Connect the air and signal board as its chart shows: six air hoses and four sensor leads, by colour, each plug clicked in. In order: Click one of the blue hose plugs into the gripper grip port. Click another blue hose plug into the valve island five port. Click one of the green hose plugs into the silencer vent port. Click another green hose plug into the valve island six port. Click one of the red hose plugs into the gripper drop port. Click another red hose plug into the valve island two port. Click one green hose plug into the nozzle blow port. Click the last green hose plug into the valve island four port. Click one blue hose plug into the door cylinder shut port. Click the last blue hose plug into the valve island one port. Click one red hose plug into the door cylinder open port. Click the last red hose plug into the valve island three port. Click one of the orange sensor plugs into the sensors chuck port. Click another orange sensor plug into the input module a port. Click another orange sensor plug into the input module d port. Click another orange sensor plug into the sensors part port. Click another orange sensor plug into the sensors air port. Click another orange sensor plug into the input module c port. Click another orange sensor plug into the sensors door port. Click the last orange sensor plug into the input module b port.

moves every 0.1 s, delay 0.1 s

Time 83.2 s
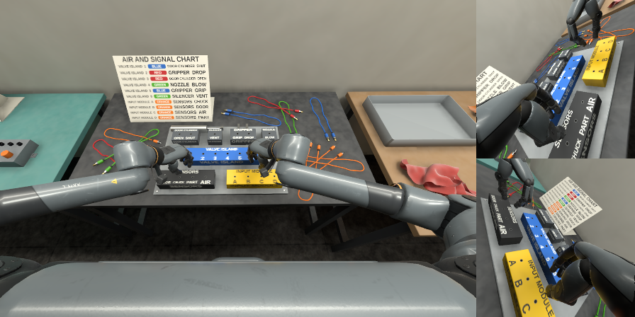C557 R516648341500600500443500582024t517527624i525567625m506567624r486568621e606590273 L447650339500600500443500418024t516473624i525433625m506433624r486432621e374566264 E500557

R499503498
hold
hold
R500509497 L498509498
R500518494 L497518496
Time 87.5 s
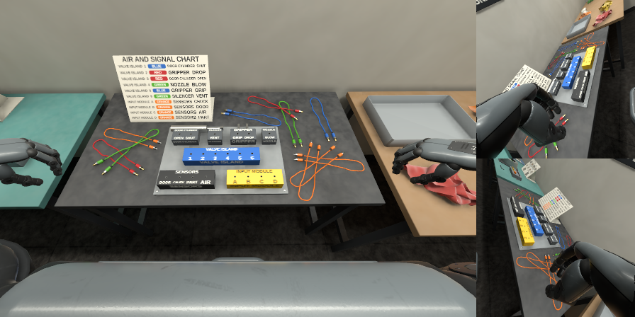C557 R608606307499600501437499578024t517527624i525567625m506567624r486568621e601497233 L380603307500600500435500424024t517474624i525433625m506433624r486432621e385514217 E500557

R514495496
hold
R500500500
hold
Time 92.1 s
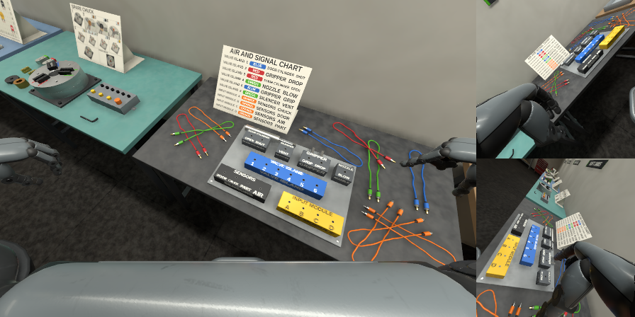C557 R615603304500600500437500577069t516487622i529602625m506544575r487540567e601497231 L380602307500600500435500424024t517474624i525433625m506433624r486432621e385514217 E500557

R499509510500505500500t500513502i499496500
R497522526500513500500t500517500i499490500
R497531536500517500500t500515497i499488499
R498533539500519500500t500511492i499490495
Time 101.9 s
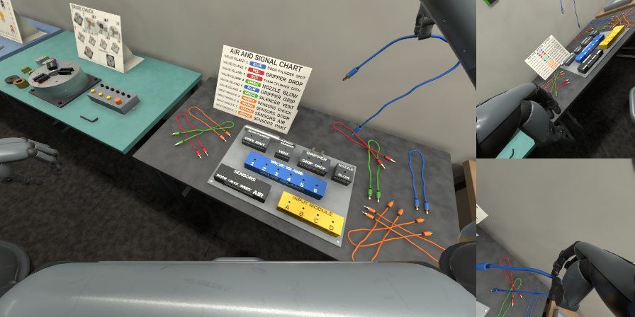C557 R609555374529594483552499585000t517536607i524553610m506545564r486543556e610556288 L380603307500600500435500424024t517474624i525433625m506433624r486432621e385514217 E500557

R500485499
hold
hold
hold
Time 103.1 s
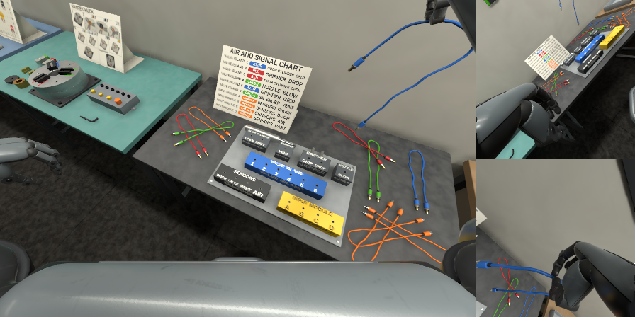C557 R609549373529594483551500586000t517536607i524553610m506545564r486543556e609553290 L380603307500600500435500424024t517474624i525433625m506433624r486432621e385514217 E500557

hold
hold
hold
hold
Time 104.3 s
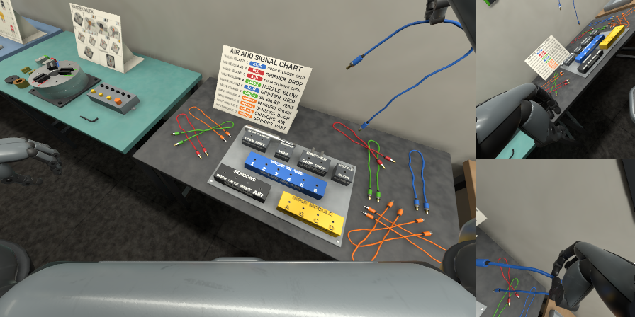C557 R609549373529594483551500586000t517536607i524553610m506545564r486543556e609553290 L380603307500600500435500424024t517474624i525433625m506433624r486432621e385514217 E500557

hold
hold
hold
hold
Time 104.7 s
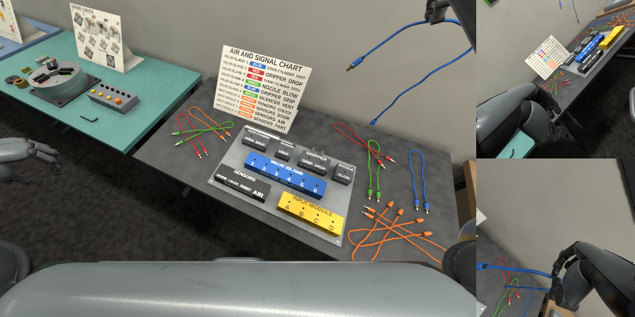C557 R609549373529594483551500586000t517536607i524553610m506545564r486543556e609553290 L380603307500600500435500424024t517474624i525433625m506433624r486432621e385514217 E500557

hold
hold
hold
hold
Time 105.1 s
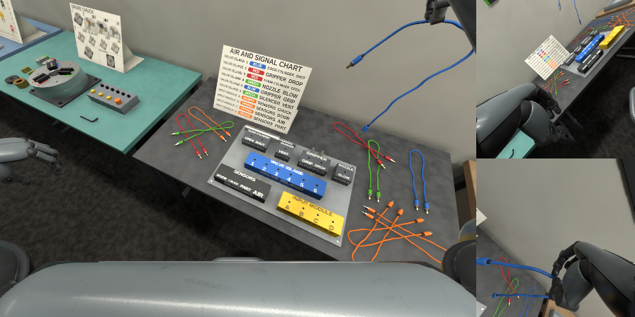C557 R609549373529594483551500586000t517536607i524553610m506545564r486543556e609553290 L380603307500600500435500424024t517474624i525433625m506433624r486432621e385514217 E500557

hold
hold
hold
hold
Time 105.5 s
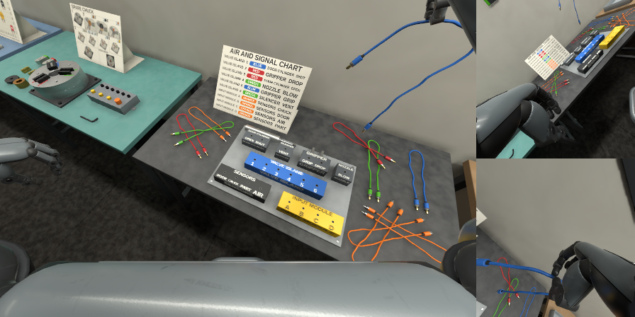C557 R609549373529594483551500586000t517536607i524553610m506545564r486543556e609553290 L380603307500600500435500424024t517474624i525433625m506433624r486432621e385514217 E500557

hold
hold
hold
hold
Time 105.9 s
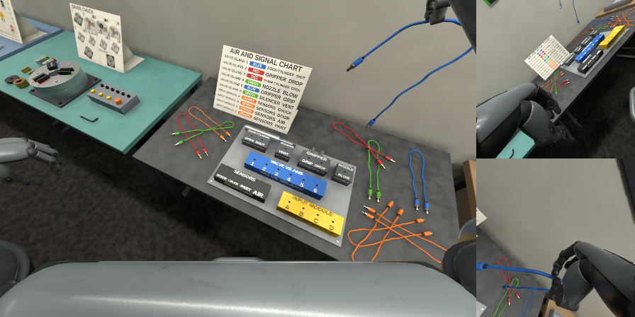C557 R609549373529594483551500586000t517536607i524553610m506545564r486543556e609553290 L380603307500600500435500424024t517474624i525433625m506433624r486432621e385514217 E500557

hold
hold
hold
hold
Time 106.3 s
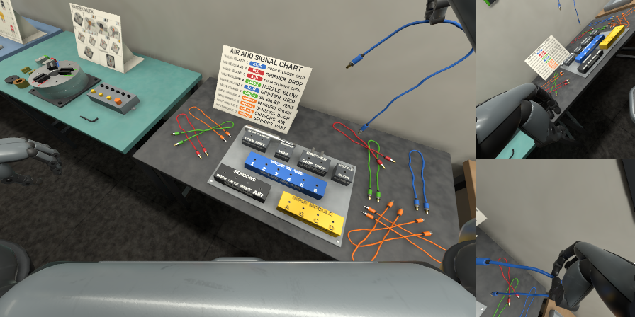C557 R609549373529594483551500586000t517536607i524553610m506545564r486543556e609553290 L380603307500600500435500424024t517474624i525433625m506433624r486432621e385514217 E500557

hold
hold
hold
hold
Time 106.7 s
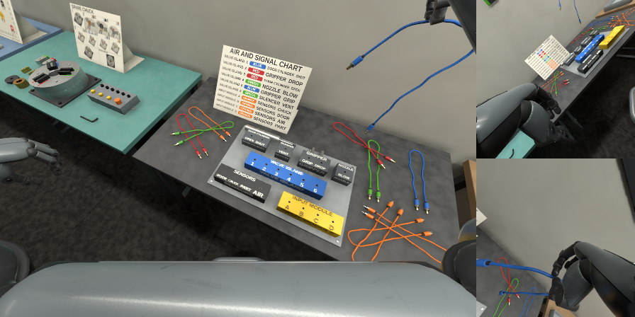C557 R609549373529594483551500586000t517536607i524553610m506545564r486543556e609553290 L380603307500600500435500424024t517474624i525433625m506433624r486432621e385514217 E500557

hold
hold
hold
hold
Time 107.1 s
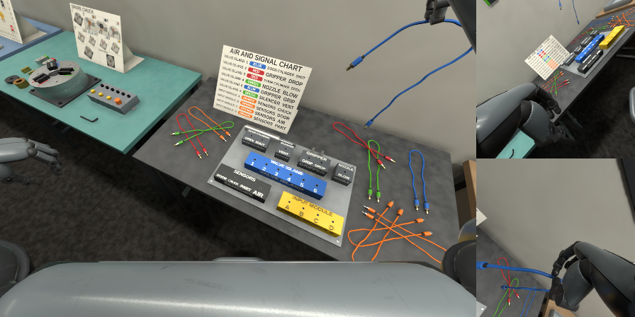C557 R609549373529594483551500586000t517536607i524553610m506545564r486543556e609553290 L380603307500600500435500424024t517474624i525433625m506433624r486432621e385514217 E500557

hold
hold
hold
hold
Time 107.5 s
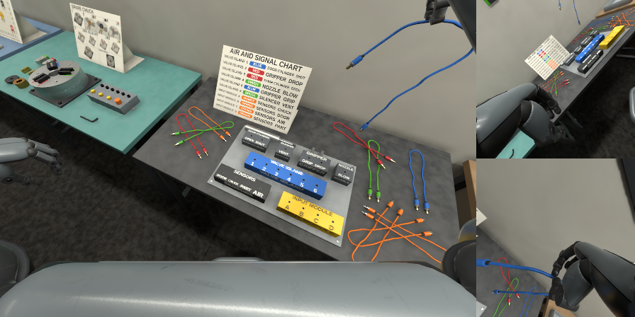C557 R609549373529594483551500586000t517536607i524553610m506545564r486543556e609553290 L380603307500600500435500424024t517474624i525433625m506433624r486432621e385514217 E500557

hold
hold
hold
hold
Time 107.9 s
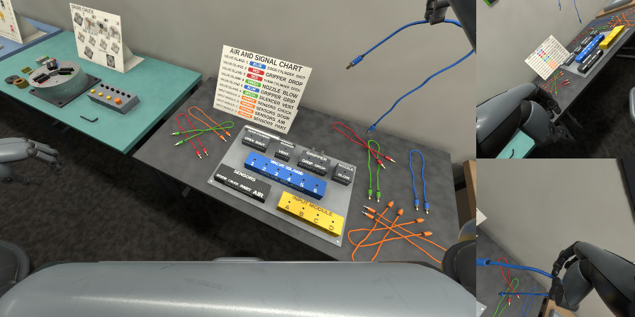C557 R609549373529594483551500586000t517536607i524553610m506545564r486543556e609553290 L380603307500600500435500424024t517474624i525433625m506433624r486432621e385514217 E500557

hold
hold
hold
hold
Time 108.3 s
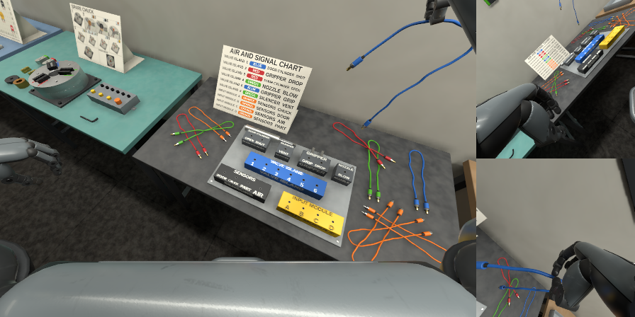C557 R609549373529594483551500586000t517536607i524553610m506545564r486543556e609553290 L380603307500600500435500424024t517474624i525433625m506433624r486432621e385514217 E500557

hold
hold
hold
hold
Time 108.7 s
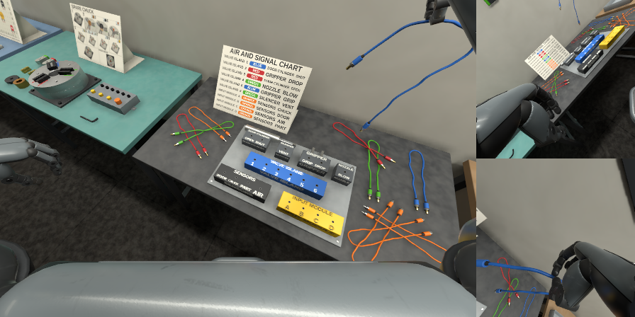C557 R609549373529594483551500586000t517536607i524553610m506545564r486543556e609553290 L380603307500600500435500424024t517474624i525433625m506433624r486432621e385514217 E500557

hold
hold
hold
hold
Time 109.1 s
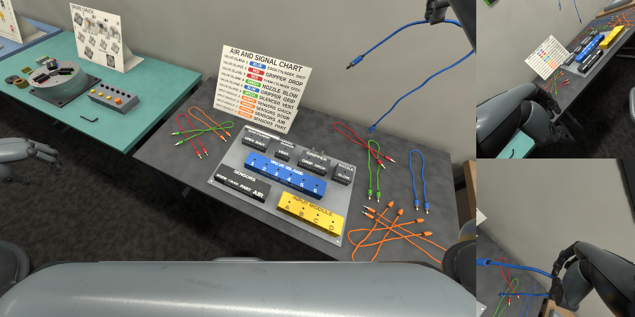C557 R609549373529594483551500586000t517536607i524553610m506545564r486543556e609553290 L380603307500600500435500424024t517474624i525433625m506433624r486432621e385514217 E500557

hold
hold
hold
hold
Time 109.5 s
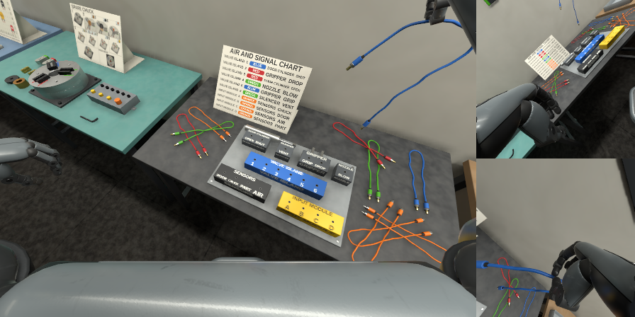C557 R609549373529594483551500586000t517536607i524553610m506545564r486543556e609553290 L380603307500600500435500424024t517474624i525433625m506433624r486432621e385514217 E500557

hold
hold
hold
hold
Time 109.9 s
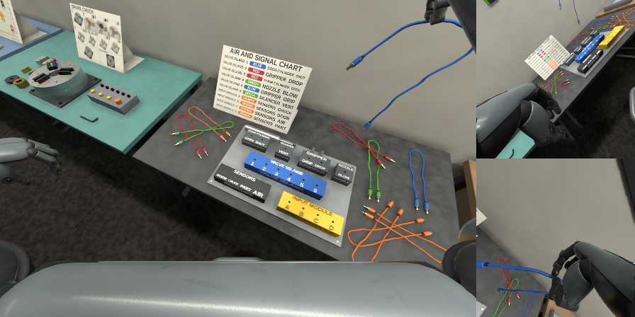C557 R609549373529594483551500586000t517536607i524553610m506545564r486543556e609553290 L380603307500600500435500424024t517474624i525433625m506433624r486432621e385514217 E500557

hold
hold
hold
hold
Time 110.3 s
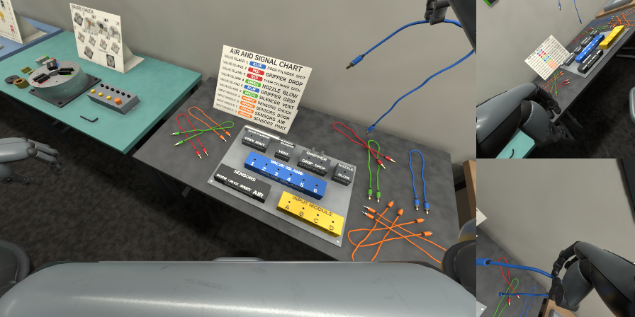C557 R609549373529594483551500586000t517536607i524553610m506545564r486543556e609553290 L380603307500600500435500424024t517474624i525433625m506433624r486432621e385514217 E500557

hold
hold
hold
hold
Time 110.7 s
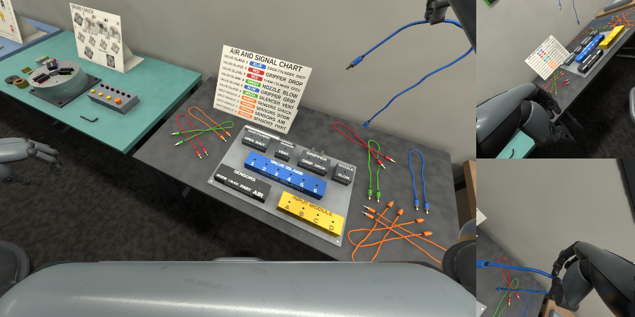C557 R609549373529594483551500586000t517536607i524553610m506545564r486543556e609553290 L380603307500600500435500424024t517474624i525433625m506433624r486432621e385514217 E500557

hold
hold
hold
hold
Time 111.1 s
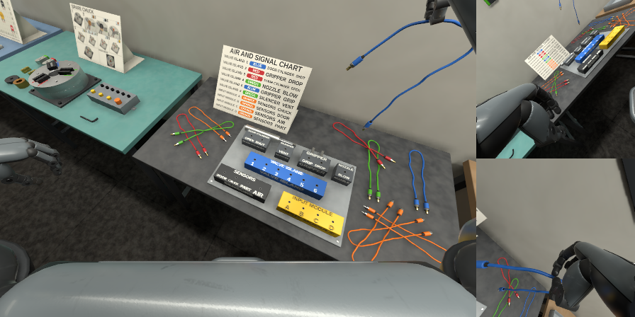C557 R609549373529594483551500586000t517536607i524553610m506545564r486543556e609553290 L380603307500600500435500424024t517474624i525433625m506433624r486432621e385514217 E500557

hold
hold
hold
hold
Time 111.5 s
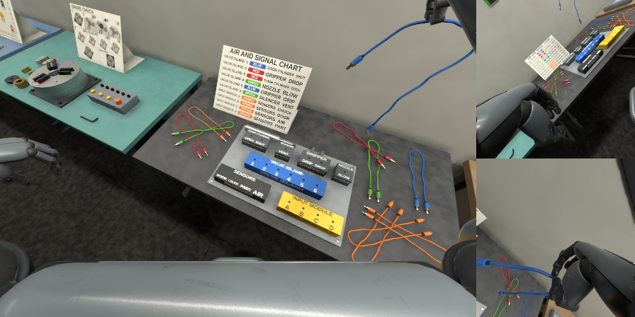C557 R609549373529594483551500586000t517536607i524553610m506545564r486543556e609553290 L380603307500600500435500424024t517474624i525433625m506433624r486432621e385514217 E500557

hold
hold
hold
hold
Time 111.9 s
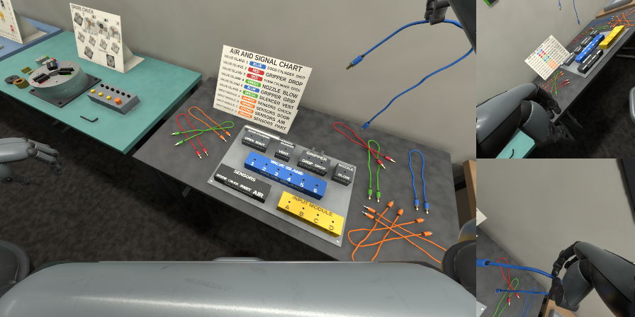C557 R609549373529594483551500586000t517536607i524553610m506545564r486543556e609553290 L380603307500600500435500424024t517474624i525433625m506433624r486432621e385514217 E500557

hold
hold
hold
hold
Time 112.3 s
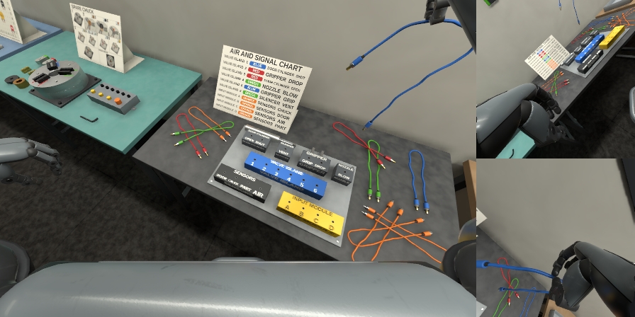C557 R609549373529594483551500586000t517536607i524553610m506545564r486543556e609553290 L380603307500600500435500424024t517474624i525433625m506433624r486432621e385514217 E500557

hold
hold
hold
hold
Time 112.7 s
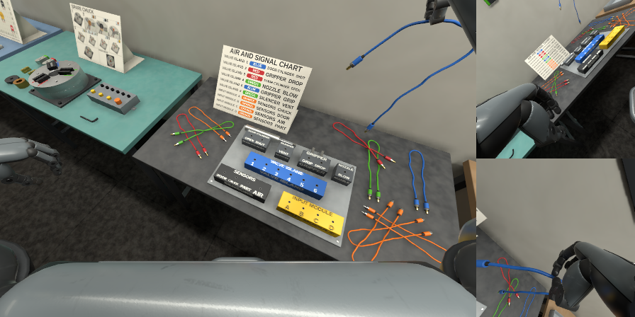C557 R609549373529594483551500586000t517536607i524553610m506545564r486543556e609553290 L380603307500600500435500424024t517474624i525433625m506433624r486432621e385514217 E500557

hold
hold
hold
hold
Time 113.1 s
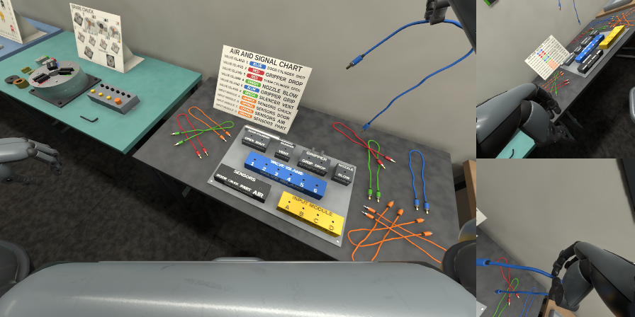C557 R609549373529594483551500586000t517536607i524553610m506545564r486543556e609553290 L380603307500600500435500424024t517474624i525433625m506433624r486432621e385514217 E500557

hold
hold
hold
hold
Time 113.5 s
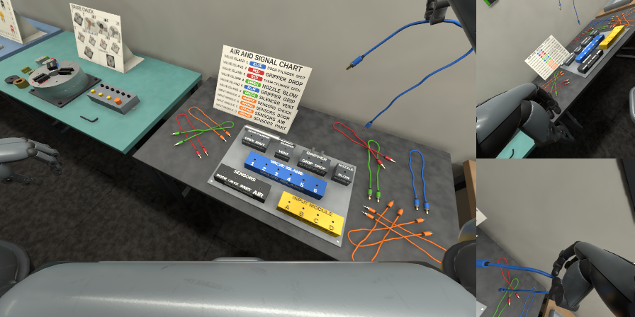C557 R609549373529594483551500586000t517536607i524553610m506545564r486543556e609553290 L380603307500600500435500424024t517474624i525433625m506433624r486432621e385514217 E500557

hold
hold
hold
hold
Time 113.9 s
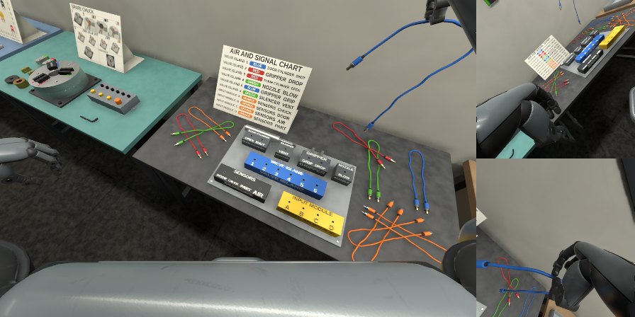C557 R609549373529594483551500586000t517536607i524553610m506545564r486543556e609553290 L380603307500600500435500424024t517474624i525433625m506433624r486432621e385514217 E500557

hold
hold
hold
hold
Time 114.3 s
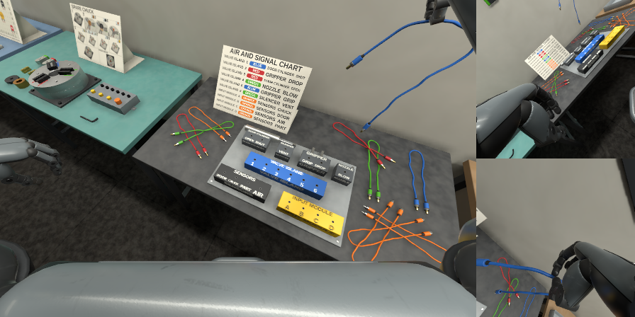C557 R609549373529594483551500586000t517536607i524553610m506545564r486543556e609553290 L380603307500600500435500424024t517474624i525433625m506433624r486432621e385514217 E500557

hold
hold
hold
hold
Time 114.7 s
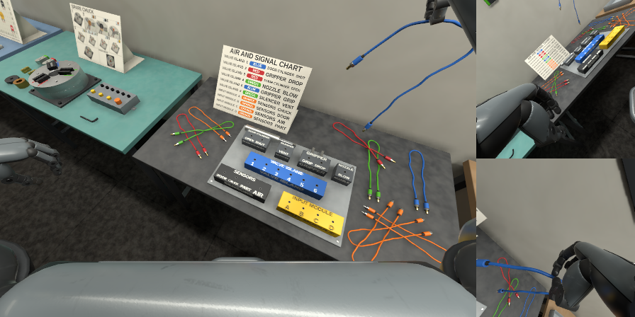C557 R609549373529594483551500586000t517536607i524553610m506545564r486543556e609553290 L380603307500600500435500424024t517474624i525433625m506433624r486432621e385514217 E500557

hold
hold
hold
hold
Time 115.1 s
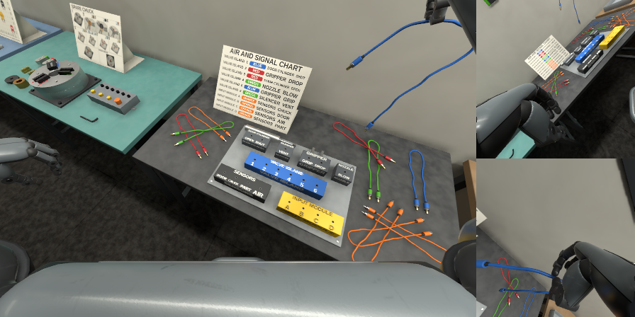C557 R609549373529594483551500586000t517536607i524553610m506545564r486543556e609553290 L380603307500600500435500424024t517474624i525433625m506433624r486432621e385514217 E500557

hold
hold
hold
hold
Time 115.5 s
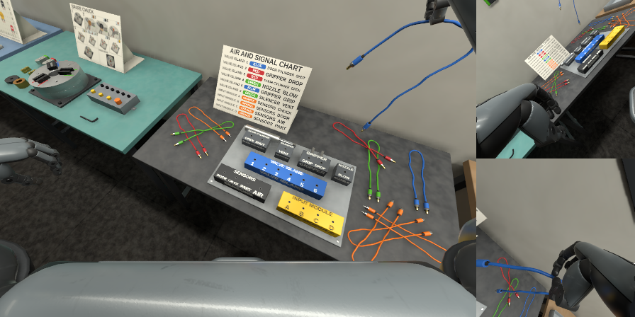C557 R609549373529594483551500586000t517536607i524553610m506545564r486543556e609553290 L380603307500600500435500424024t517474624i525433625m506433624r486432621e385514217 E500557

hold
hold
hold
hold
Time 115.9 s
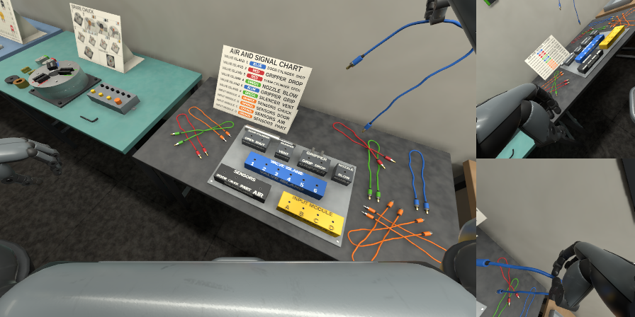C557 R609549373529594483551500586000t517536607i524553610m506545564r486543556e609553290 L380603307500600500435500424024t517474624i525433625m506433624r486432621e385514217 E500557

hold
hold
hold
hold
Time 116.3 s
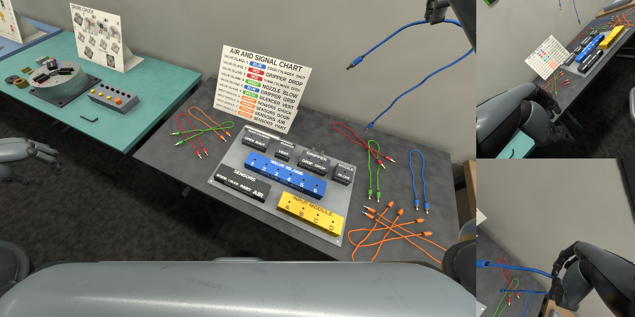C557 R609549373529594483551500586000t517536607i524553610m506545564r486543556e609553290 L380603307500600500435500424024t517474624i525433625m506433624r486432621e385514217 E500557

hold
hold
hold
hold
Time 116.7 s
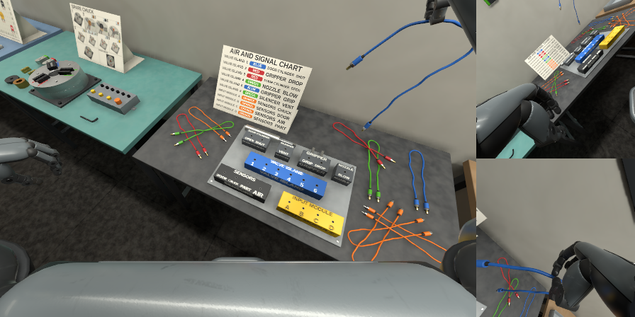C557 R609549373529594483551500586000t517536607i524553610m506545564r486543556e609553290 L380603307500600500435500424024t517474624i525433625m506433624r486432621e385514217 E500557

hold
hold
hold
hold
